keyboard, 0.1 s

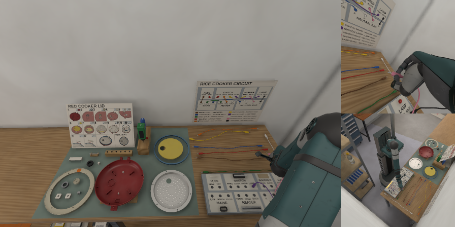R 541 730 482, 11 92 37, 74 -33 58, 0, tips 18 35 107, 19 55 109, 6 45 63. Base. Camera 883, 0 66 75, 100 0 0

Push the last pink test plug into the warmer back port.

> d1 r8 s5 k2 q2 l3 x1
